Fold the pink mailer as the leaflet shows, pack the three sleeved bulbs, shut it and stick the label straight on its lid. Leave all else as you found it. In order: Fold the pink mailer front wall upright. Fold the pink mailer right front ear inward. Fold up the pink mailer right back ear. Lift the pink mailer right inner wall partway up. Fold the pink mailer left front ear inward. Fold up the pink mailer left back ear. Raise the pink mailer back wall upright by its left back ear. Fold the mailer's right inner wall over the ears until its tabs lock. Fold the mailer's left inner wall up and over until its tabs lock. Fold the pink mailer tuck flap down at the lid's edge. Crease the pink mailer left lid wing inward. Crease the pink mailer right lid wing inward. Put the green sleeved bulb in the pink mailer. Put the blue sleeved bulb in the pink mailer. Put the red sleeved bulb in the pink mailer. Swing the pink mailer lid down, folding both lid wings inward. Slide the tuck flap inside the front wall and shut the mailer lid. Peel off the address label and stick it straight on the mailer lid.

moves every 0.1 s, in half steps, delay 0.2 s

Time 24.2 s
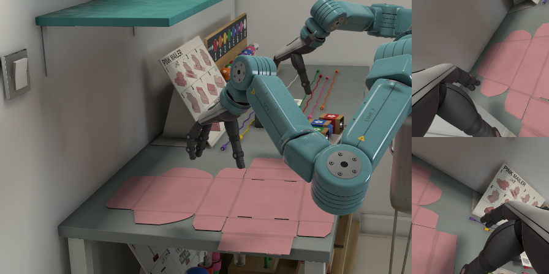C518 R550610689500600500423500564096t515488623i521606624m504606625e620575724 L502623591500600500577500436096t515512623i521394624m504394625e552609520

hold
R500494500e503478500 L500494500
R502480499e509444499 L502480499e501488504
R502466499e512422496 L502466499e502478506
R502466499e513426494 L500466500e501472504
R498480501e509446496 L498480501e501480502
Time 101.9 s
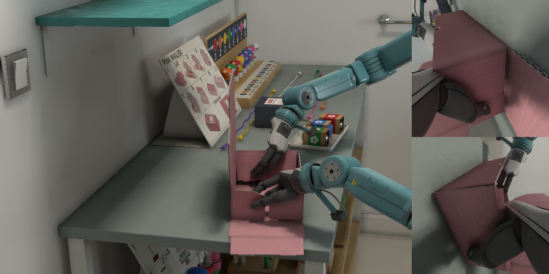C518 R528658664436577501491494401024t516531623i521570625m504570625e616607727 L523656605413549498503501400000t514459624i520448625m502447624e611635529

R496518508503500500500t501505499i500492499 L498516497500500503500t510462477m503513493
R497518507502502503500t501507498i500489498m500497499 L498512497498498504500
R497520507t501508498i500489498m500497500 L496508498499498506500
R497522507t501509498i499489498m500497500 L496506501t508462477m497514492
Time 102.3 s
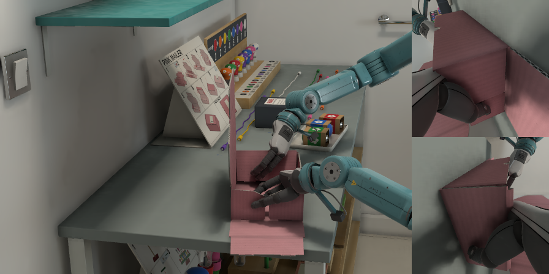C518 R527659664434575501491494401020t516533622i521568625m504568624e617608727 L522655605412548498503501400000t515459624i520448625m508447624e611635529

R497524507t501510497i499489497m500497500 L496502501499500506500
R497524507502498503500t502512497i499488497m500497500 L493498500
Rt502513496i500488497m500497499 L493496500500500507500m503513493
R499524506501498504500t502514496i500488497m500497499
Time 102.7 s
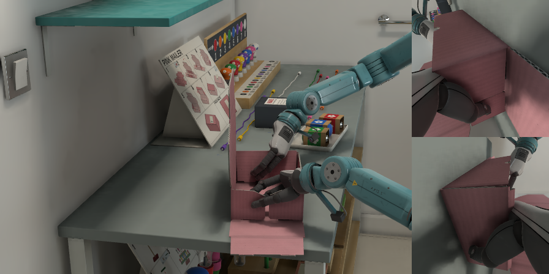C518 R527659664434575502490495401015t515534622i521564624m504564624e616608726 L522655606412547498503501400000t515459624i520448625m501447624e611635530

Rt502515495i499487496m500496499
Rt502516494i499487496
Rt503518494i499487496m500496499
Rt503519493i499486495m500496499
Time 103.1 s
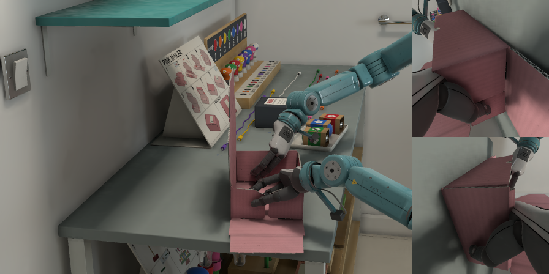C518 R527660664434575503490495401011t514535622i521561624m504562623e617608726 L522655606412547498503501400000t515459624i520448625m501447624e611635530

Rt503520493i499486495m500496499
Rt503521492i499485494
hold
Rt504522491i500484494m500495498 Lt507462477m504514492
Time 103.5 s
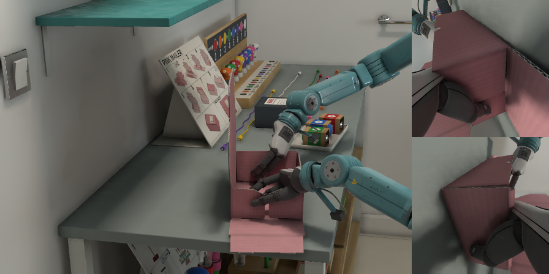C518 R527660665434575504489496401010t514536622i520560624m504561623e617608726 L522655606412547498503501400000t515459624i520448625m501447624e611635530

R498524504
R498528504t504524490i500484494
R498532504499496508500t504524489i499484493
R498534504t504525489i498484493m501495498
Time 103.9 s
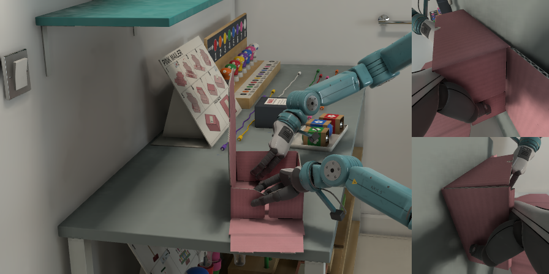C518 R527660665434575504489496401008t514536622i522558624m504559623e617608726 L522654606411546498503501400000t516459624i520447625m506446625e611635530

R500536503t504526489i498484493
R500536503499492508500t504526488i498484493
Rt505526488i499484493m500496498
Rt504527487i499484492
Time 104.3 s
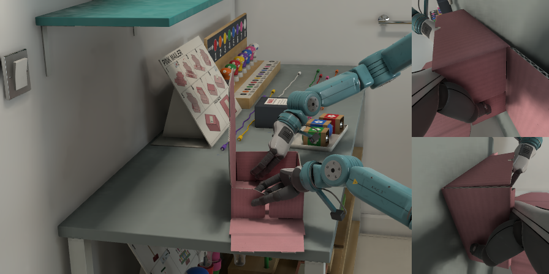C518 R527660665433574506488497401004t515538622i521556623m505558623e617609726 L522654606411546498503501400000t516459624i520448625m506446625e611635530

R501536502493494505500t504528486m500496498
Ri497483492m500495498
Rt504529485
R504528502t504530484i497482491 Lt505462477
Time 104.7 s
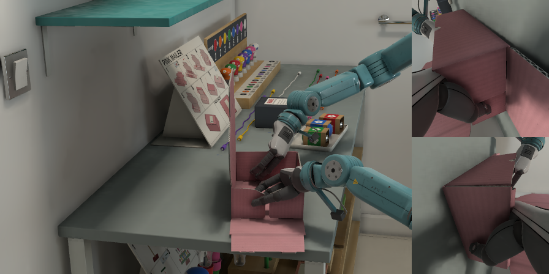C518 R527660665433574506489498401004t516538622i523556623m505558623e617609726 L522654606411546498503501400000t516459624i520447625m506446625e611636530

R501516502494494502500m500495497
R503512500
R503510500
R504512499
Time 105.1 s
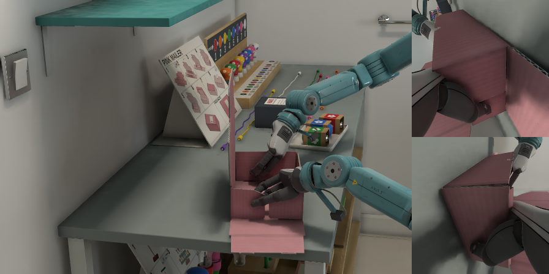C518 R526659665434575505488496401004t516539622i524556624m505558623e616608726 L522655606411546498503501400000t516459624i520447625m506446625e611636530

hold
hold
Rt503527486i496484492m500496498 L494502499t504465480i499519491m499513493
R504514499t502522490i496487494m500497499 L493500497t503469484i500516493m499512494
R504520499498494504500t502519492i496490495m500499499 Lt502473487i499513494m499510495
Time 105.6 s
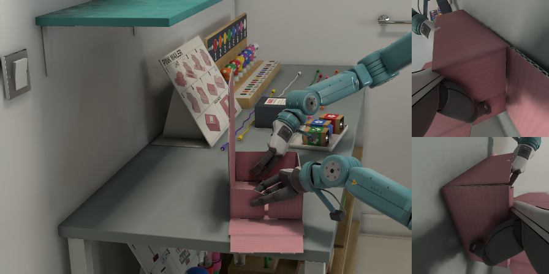C518 R526659665434575505489496401004t516538622i525556624m505558622e617608726 L522655606411546498503501400000t516459624i521447625m506446625e611636530

R504528499497494507500t501516494i496491496m500499500 L494502499t501475488i496510495
R504530499t502515495i498492497m499500500 Lt500476489i494509496m500509496
R504534499t501514495i499493497 Lt501478491m500508496
Rt502513495 Lt501480491
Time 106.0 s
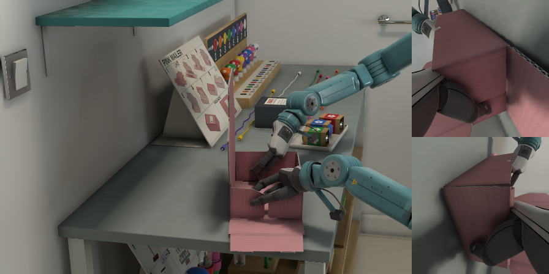C518 R527659665433574504488495401005t516537622i521556624m504558623e617608726 L522654606411546498503501400000t516459624i522447625m504446625e611635530

Ri499494497 Li499510496
Rt502512496m501501500 Lt501481492i499509496
Ri499495498
Rt501509497i500496498 Lm501508496
R504532499500494510500t501503499i500499500m499500500 Li498508497
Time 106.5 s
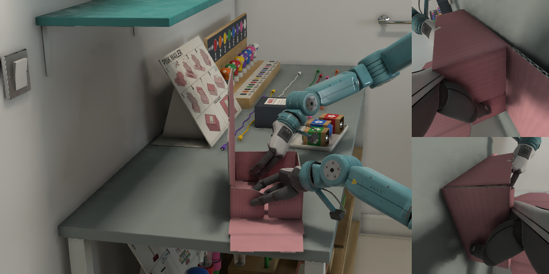C518 R527660665434575504488495401006t515537622i521556623m504559623e617608726 L522654606411546498503501400000t516459624i522447625m504446625e611635530

R506534501501494512500t500499500i500501500 Lt501482492
R506536501i500501500m499501500
R506538501t500499500i500502500m500502500
R505540504t501499499i500503500m500503500
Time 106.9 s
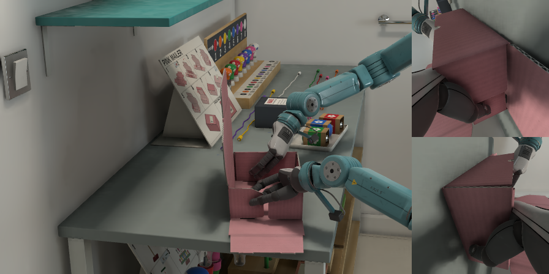C518 R526660665433574504489496401010t515534623i521557623m504560623e617609726 L521654606411545498503501400000t515459624i521446625m504445625e611636530

R506542505m500502500
hold
R506540505
hold
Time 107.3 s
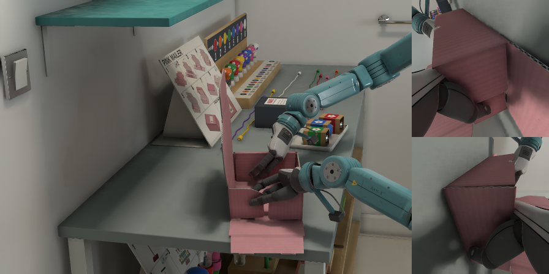C518 R526661664433574504489495401014t515532622i521560623m504562623e616609726 L521654606411545498503501400000t515459624i521446625m504445625e611635530

Rt501502500
R506536505t501497501i500504501m500504501 L498500501500500500500t501486495i500507498m500506497
R505514507501496504500t501490502i500510502m500509502 L501494502500500497500t500495498i500502499m500502499
R505488507500496500500t501487502i500511502m500509502 L506486501501500494500t500501500i500499500m500499500
R505454504498496497500t500492501m500506501 L510480500500500493500t500501500
R507426500496496488500i500504500m501503500 L513476498500500490500t500501500i500498500m500498500
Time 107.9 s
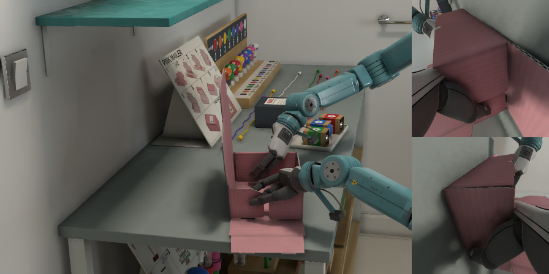C518 R527661665436576504490496401027t516526624i521567625m504568624e616608727 L522653606411546498503501400000t515460624i521446625m504445625e611635529

R512418496497496475500 L513476498500498490500t500502500i500497500m500498500
R515420497496498466500m500501500 L512478499500498490500t500505500i500494500m500494500
R514428492495504465500 L513478501500500490500t500510500i500490500m500491500
R511444485496510466500e467462494 L513478501500500490500
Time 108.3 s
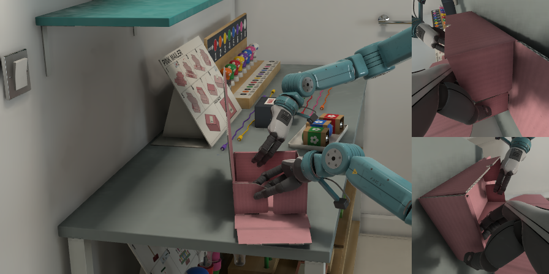C518 R529646665446584501491495400037t516521624i521573625m504573625e612599729 L525649605415552497504501400004t515463624i521443625m504442625e609634528

R505468472494520470500 L512478499499500488500
R500488466494528475500 L512478499499500488500t501503500
R496498463495530479500 L512476496501500487500
R495500462494532482500 L511476495501500487500
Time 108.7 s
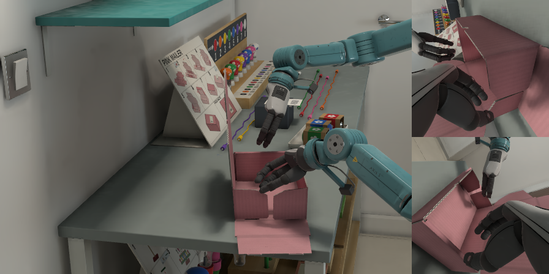C518 R532637661468595501480494402038t516520624i521573625m504573625e606594727 L527644605419559497504500400022t514471624i521434625m504434625e606633528

R495504462493534480500 L507476490501500484500
R495506462493534480500 L505478487503502483500
R496506463494532482500 L501480484504502482500
R496506463494532482500 L497484482504502482500
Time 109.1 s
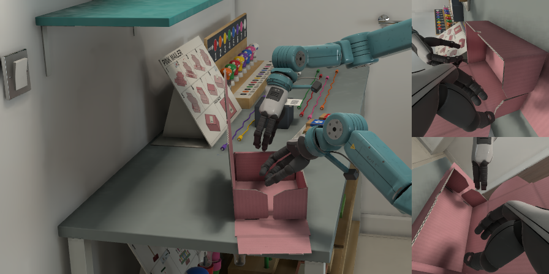C518 R532637653483598503456495410038t516520624i521573625m504573625e600595721 L530639604426567498504501400023t515472624i521434625m504434625e602631526

R495518465494532482500 L496484483503502483500
R495534469496528483500 L496484481503502483500
R498560480497518490500 L497484482504502482500
R500580493 L497484482504502482500
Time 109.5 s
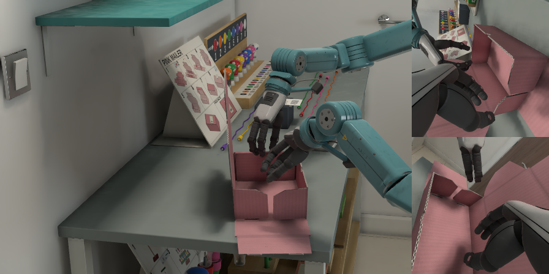C518 R531640645497600502436499423038t516520624i521573625m504573625e596598715 L530636600435576501502503400023t515472624i521434625m504434625e597627523

R500582500 L497484482503502483500
R501572502 L494484482503502483500
R500554500 L496486481504502482500
R502540499 L497484482504502482500
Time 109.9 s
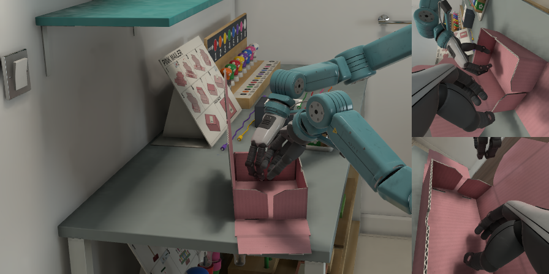C518 R531655644500600501432501427038t516521624i521573625m504573625e598605711 L530632597445583504501505400023t515472624i521434625m504434625e593623520

R500532500 L498486484503502483500
R500530500e501506494 L497486485502502486500
R500524503t499500500
Ri500503501
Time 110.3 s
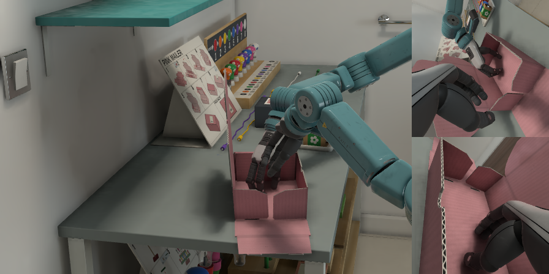C518 R531662643499600501432500426038t516520624i521571625m504573625e599607710 L530629593456589507501508400023t515472624i521434625m504434625e590620519

L496502501
Rt499502501i500504501
Ri500505501 Li500499500
Rt499503501i500506501 Lt500504501i500494502m500504497
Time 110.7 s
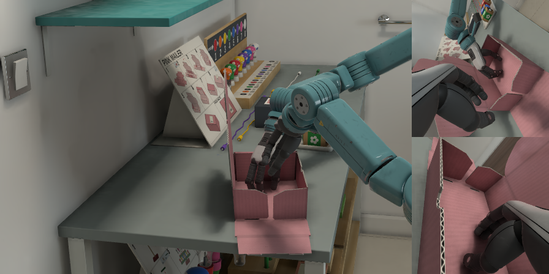C518 R531662643499600501432500426038t516519624i521570625m504573625e599606710 L530629592457590508500509400023t515473624i521434625m504434625e589619519

Lt499516503i498481503m501516486
Rt498503500i500506501 Lt500529501i496469500m502523467
Lt500533497i495469496m502516462
Ri500506501 Lt500524496m501505470
Lt500513497m501501485
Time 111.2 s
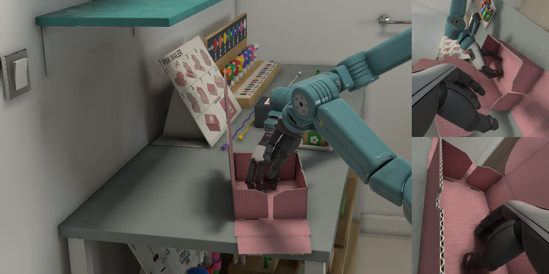C518 R531662643500600501432501426038t516520625i521572625m504573625e598606710 L530629592457590508500509400047t515494627i518408627m505455600e589619519

Ri501507501 Lm500502493
Lm500500495
Rt497503499
Ri500507501
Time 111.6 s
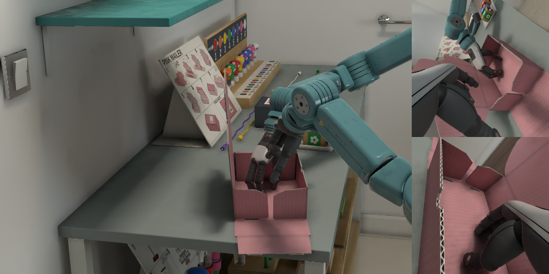C518 R531662643500600501432501427038t516520625i521572625m504573625e599606710 L530629592457590508500509400070t515512623i516395624m506458577e589619519

Ri500508501
Rt496503500
hold
Rt496504500i500509501
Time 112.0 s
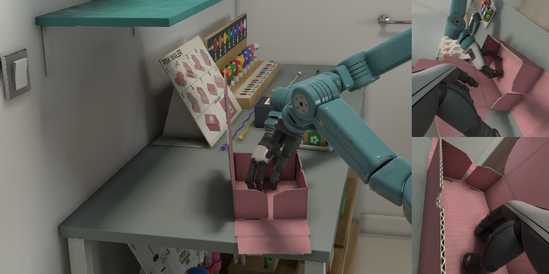C518 R531662643499600501432500427038t516520624i521572625m504573625e599606710 L530628592457590508500509400071t515512623i516395624m506456575e589619519

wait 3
Ri501509501 L493520480505496489500t500492502i499509502e512506496
L489540461507494478500t500486502i499515502
Rt496503499 L485554447509492471500t500485500i500516496
L483558441511490470500t500489496i500512492
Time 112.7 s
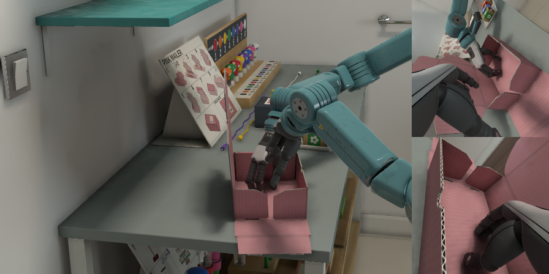C518 R531662643500600501432500427038t516520625i521573625m504573625e599606710 L529632588464593509503511401060t515505625i515404625m506456575e592620517

L484562440512490469500t500491490i501510484
L486564442514492471500t501489483i501507488
Rt497503500 L486572446520496476500t500492488
L490580451526498481500t500496492i500502497
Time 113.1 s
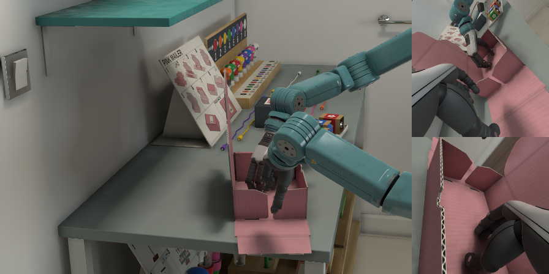C518 R531662643499600500432500427037t514521624i521573625m504573625e599607710 L527645576484597516513519403035t516489615i516421611m506456575e596620514

Rt498502500 L495582465529498489500t499498500i500502499m500500499
L496580481527500496500t500492499i501508497m500500497
Ri500509501 L498570504519500499500t500497499i500502499m500500499
Rt499501500 L498552521510500500500t501501498i500498500m500500501
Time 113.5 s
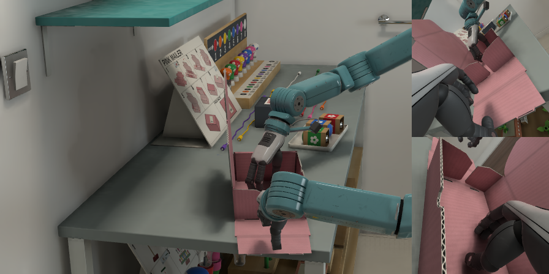C518 R531662643499600500432500427037t514521624i521573625m504573625e599606710 L527662569493593536516537408027t515483609i516425608m506456573e599625517

L497524534497500500500
L497498541483500497500
Rt500501501 L497476534472500495500
Rt500500501 L499466526467500494500
